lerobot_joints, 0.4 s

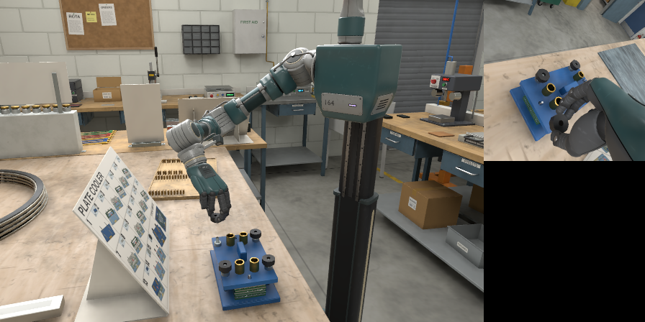R joints 43 38 -46 91 84 -76 -54, 518 -92 123, 0 0 -100, 4 100 0, 23, tips 16 27 125, 24 65 125, 6 65 125, -10 41 59, -21 40 54. Torso joints 874. Base. Camera 1042 529 545, -67 -67 -32, -71 71 0
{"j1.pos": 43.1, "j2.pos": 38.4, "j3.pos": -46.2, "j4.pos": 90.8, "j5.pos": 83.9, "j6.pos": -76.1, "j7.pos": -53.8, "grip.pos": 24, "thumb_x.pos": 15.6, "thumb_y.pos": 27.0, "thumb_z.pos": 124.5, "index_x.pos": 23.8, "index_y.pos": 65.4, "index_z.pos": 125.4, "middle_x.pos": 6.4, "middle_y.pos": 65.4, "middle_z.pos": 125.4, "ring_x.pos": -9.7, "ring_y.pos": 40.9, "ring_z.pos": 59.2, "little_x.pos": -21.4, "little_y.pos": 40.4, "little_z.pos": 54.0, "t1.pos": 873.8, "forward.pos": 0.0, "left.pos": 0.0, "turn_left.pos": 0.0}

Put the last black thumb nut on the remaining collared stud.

{"j1.pos": 45.2, "j2.pos": 32.1, "j3.pos": -48.1, "j4.pos": 85.2, "j5.pos": 79.4, "j6.pos": -73.4, "j7.pos": -50.8, "grip.pos": 9, "thumb_x.pos": 15.2, "thumb_y.pos": 33.0, "thumb_z.pos": 123.3, "index_x.pos": 23.3, "index_y.pos": 62.6, "index_z.pos": 124.6, "middle_x.pos": 6.2, "middle_y.pos": 62.1, "middle_z.pos": 124.5, "ring_x.pos": -9.9, "ring_y.pos": 40.6, "ring_z.pos": 59.6, "little_x.pos": -20.6, "little_y.pos": 39.6, "little_z.pos": 54.8, "t1.pos": 873.9, "forward.pos": 0.0, "left.pos": 0.0, "turn_left.pos": 0.0}
